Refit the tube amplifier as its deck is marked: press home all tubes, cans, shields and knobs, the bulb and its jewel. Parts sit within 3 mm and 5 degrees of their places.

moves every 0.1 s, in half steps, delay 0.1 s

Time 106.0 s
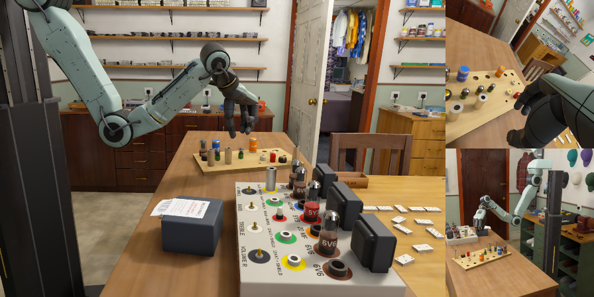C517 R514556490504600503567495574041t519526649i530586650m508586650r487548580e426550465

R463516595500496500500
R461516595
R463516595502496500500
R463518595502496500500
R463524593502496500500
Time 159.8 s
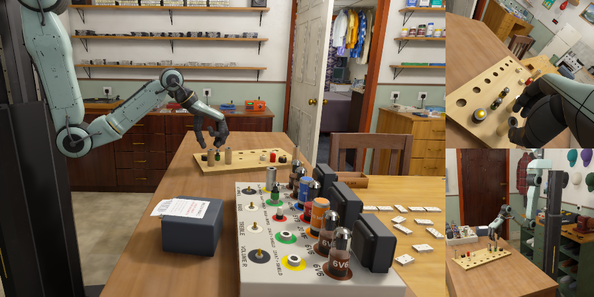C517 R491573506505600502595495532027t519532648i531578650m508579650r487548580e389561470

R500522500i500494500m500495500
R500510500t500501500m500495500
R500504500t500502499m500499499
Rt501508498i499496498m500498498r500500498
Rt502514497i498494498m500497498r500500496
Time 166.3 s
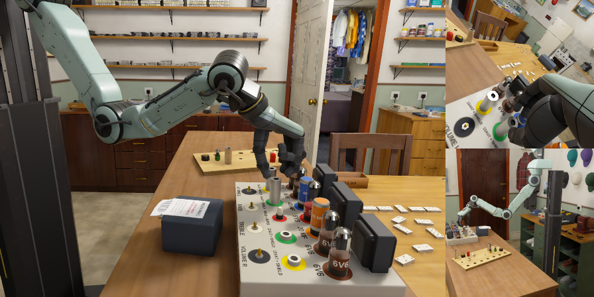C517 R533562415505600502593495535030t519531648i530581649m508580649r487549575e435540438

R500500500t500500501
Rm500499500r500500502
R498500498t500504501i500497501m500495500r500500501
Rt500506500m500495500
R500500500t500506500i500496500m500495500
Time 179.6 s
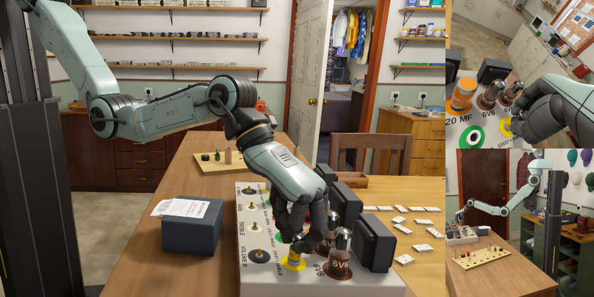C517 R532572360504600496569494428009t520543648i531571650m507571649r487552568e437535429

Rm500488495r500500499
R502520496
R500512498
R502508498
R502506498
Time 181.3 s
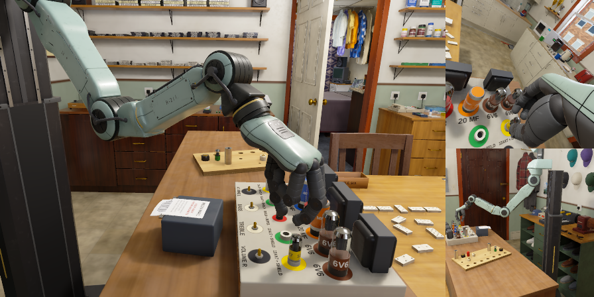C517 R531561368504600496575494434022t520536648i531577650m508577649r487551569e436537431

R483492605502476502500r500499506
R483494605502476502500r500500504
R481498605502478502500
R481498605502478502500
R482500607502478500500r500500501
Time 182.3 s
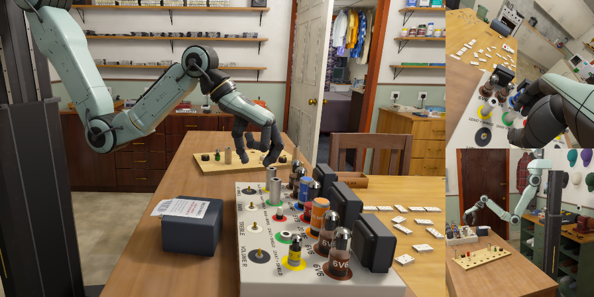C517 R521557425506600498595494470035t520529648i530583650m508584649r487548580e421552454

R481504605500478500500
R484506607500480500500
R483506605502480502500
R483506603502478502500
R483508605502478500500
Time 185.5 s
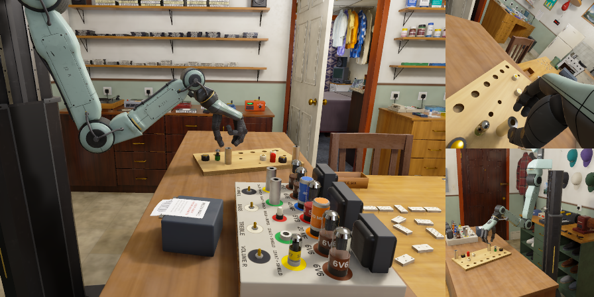C517 R507573512505600502594495533031t520531648i530581650m508582649r487548580e404558475

R500520500t500503500i500496500m500496500
R500510500t500503500i500496500m500496500
Rt500503500i500496500m500496500
Rt500499500i500501500m500496500
Ri500501500m500496500
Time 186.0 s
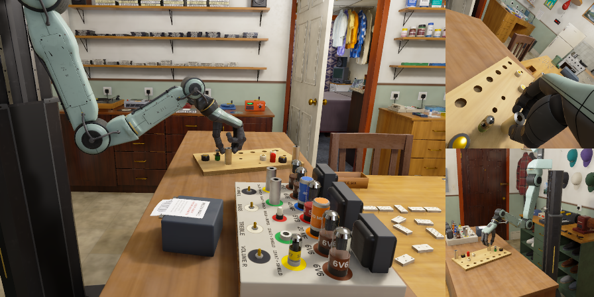C517 R507579511505600502594495533021t520535649i531576650m508575649r487548580e402559474

Rt500502500i500499500m501500500
Rt500509498i500495499m500499499r500501498
Rt500510498r500500496
Rt500507498
Rt501507499i499496499m500497499r500500496
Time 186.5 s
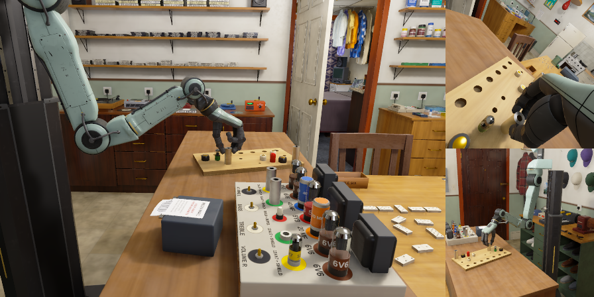C517 R507579511505600502594495533019t519537648i531575650m508574649r487549578e402559474

Rt502508498i499495499m500496499r500500497
Rr500500497
Rt502510497i499494498m500495498r500501497
Rr500501497
Ri499493498r500501497
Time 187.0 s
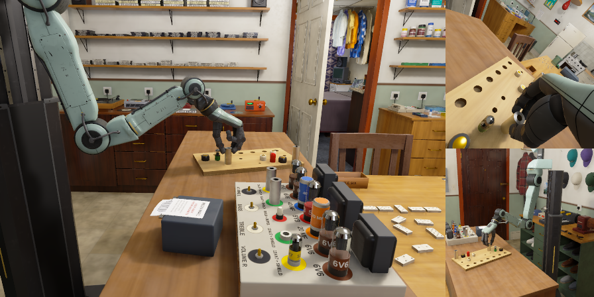C517 R507579511505600502594495533018t520537648i531575650m508574649r487549572e402559474

R500498498t501511498r500501497
R502484488
R505466472t501511497r500501498
R508460444t501512497r500502499
R513462418
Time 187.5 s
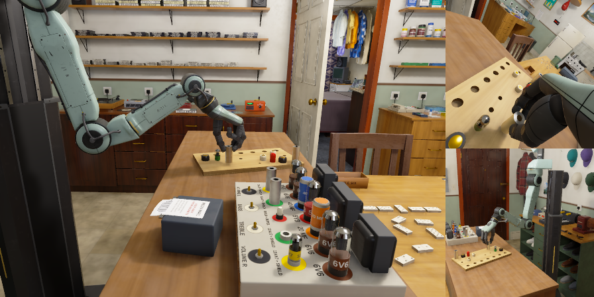C517 R507575509505600502594495533018t520537649i531574650m508573649r487550568e403558474

R517466403t502512497m500495498
R517470401t502513496i498492498
R515474403
R517474401
R517476399
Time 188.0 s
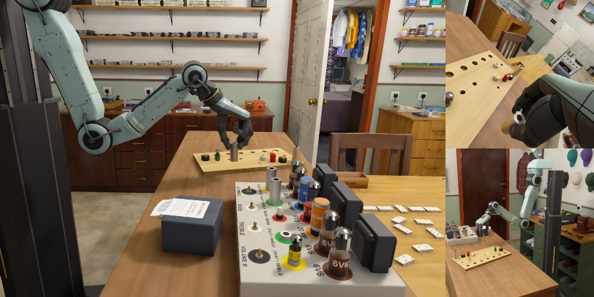C517 R511566483505600502594494533017t520537648i531575650m508573649r487552567e409557468

R517480399
R517480399
R517480399
R517482399
R517482399
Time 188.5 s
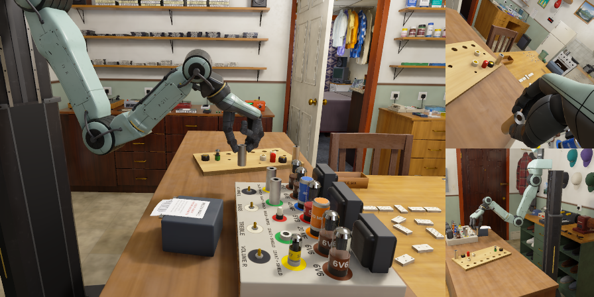C517 R516560455505600502594495533017t520537648i531575650m508573649r487552567e418553458

R517482399
R517484399
R517484399
R517484397
R517486397
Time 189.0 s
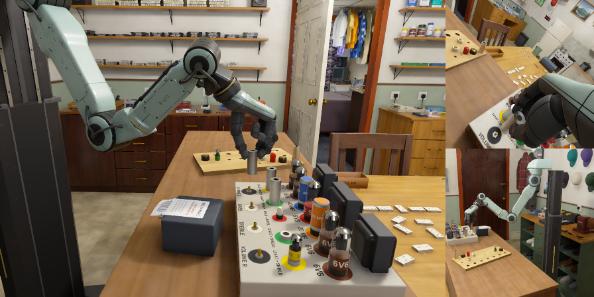C517 R521555427505600502594495533017t520537648i531575650m508573649r487552567e427547444

R517486399
R517488399
R517488397
R517490399
R517490399
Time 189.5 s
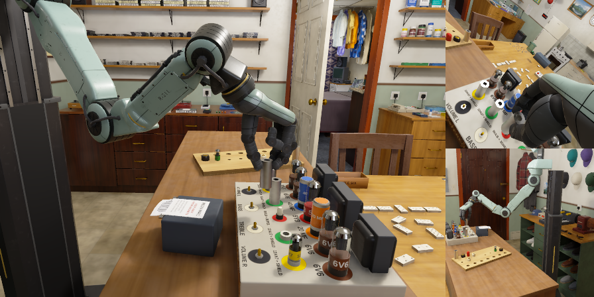C517 R525552399505600502594495533017t520537648i531575650m508573649r487552567e435536428

R517492397
R517494399
R515498405
R513502414
R512508430
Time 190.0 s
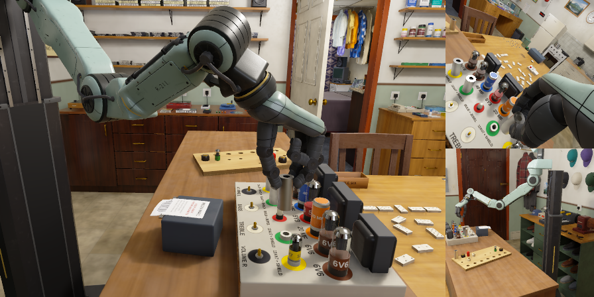C517 R530551371504600503594495533017t520537648i531575650m508573649r487552567e441519411

R508516448
R507516470
hold
R502500500
hold
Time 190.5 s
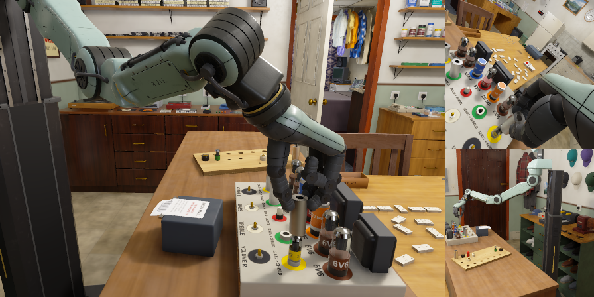C517 R532553358505600502594495533017t520537648i531575650m508573649r487552567e443508403

hold
hold
hold
R502500500
hold
hold
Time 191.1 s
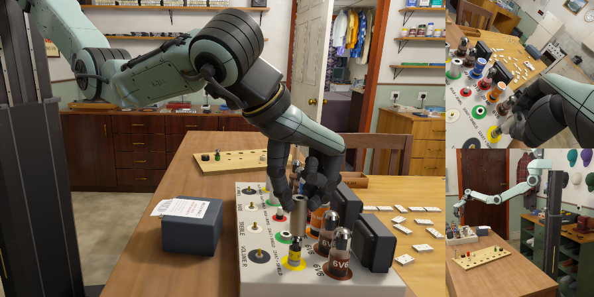C517 R532553358505600502594495533017t520537648i531575650m508573649r487552567e443508404

hold
R500504506
R500514508
R500532506
R500548502
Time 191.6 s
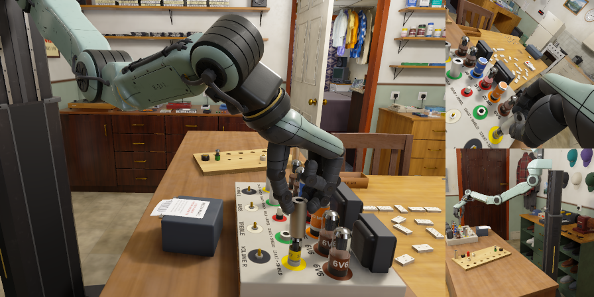C517 R532556359505600502594495533017t520537648i531575650m508573649r487552567e443510404

R500552500
R500546500
R498534500
R498524500t503513496
R500514498
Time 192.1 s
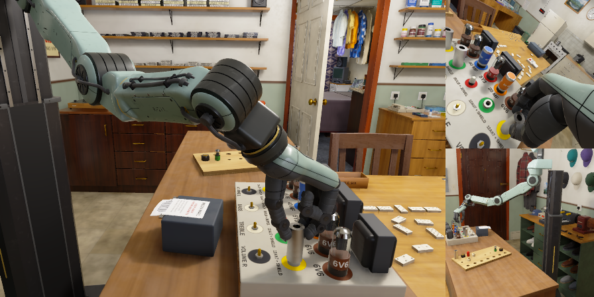C517 R532568359505600502594495533017t520537648i531575650m508573649r487552567e442511405

R502508496
hold
hold
R500504500
hold
Rt501509498i499493498m500496499
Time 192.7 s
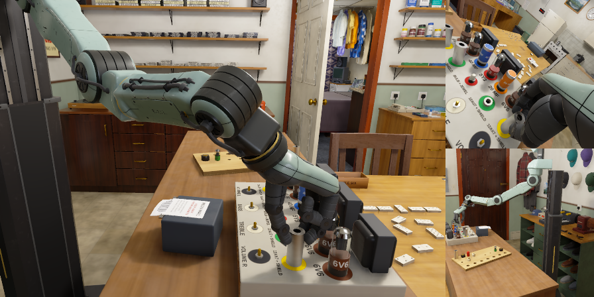C517 R532569359505600502594495533017t521537648i531575650m508573649r487552567e443510404

R500502500t500503499i500498499m500499499
R500500500t500499500i500501500m500501500
hold
R500498500i500501500m500501500
R500496500t500499500i500501500m500501500
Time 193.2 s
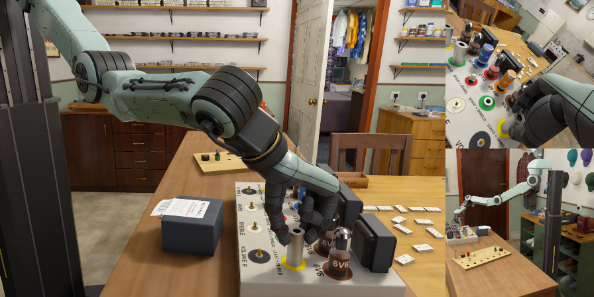C517 R532569359505600502594495533021t520535648i531576650m508574649r487552567e443510405

R500494500t500497500i500503500m500503500
R500488500t500496500i499504500m500504500
R500480500i500504500m500504500r500499501
R500474502t500499500r500498505
R500472502m500502501r500497508
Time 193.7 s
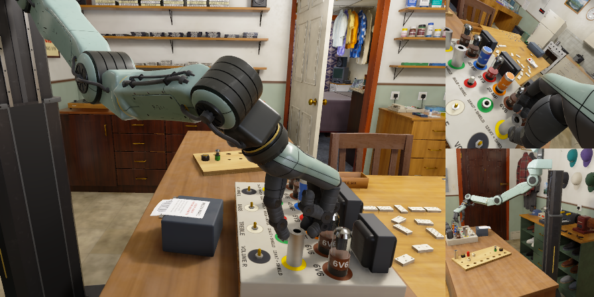C517 R532566359505600502594495533029t520532648i531581650m508579649r487551568e443510405

R500484502r500497508
Rr500499506
Rr500500504
hold
Ri500497500m500498500r500500502
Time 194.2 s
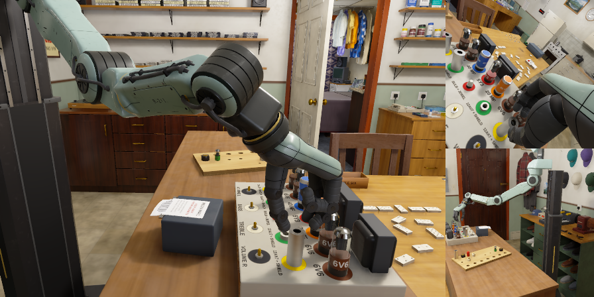C517 R532563359505600502594495533030t520532648i531581650m508581650r487549579e443510405

Rt499504501i500494500m500495500
Ri500494500m500494500
Rt500504500i500494500m500494500
Rt500506500i500494500m500494500
Rt500506500i500494500m500494500
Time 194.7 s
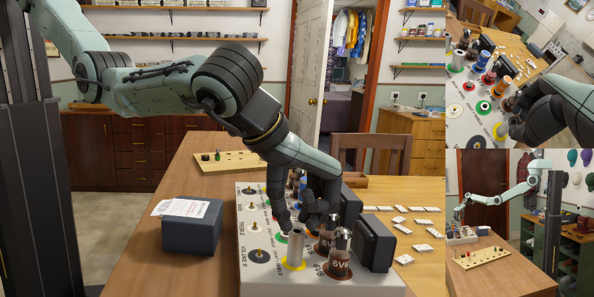C517 R532563359505600502594495533019t520536649i531574650m508574650r487549580e443510405

Rt500505500i500493500m500494500
Rt500506500i500493500m500494500
Rt500506500i500493500m500494500
Rt500506499i500495499m500495499
Rt500506499
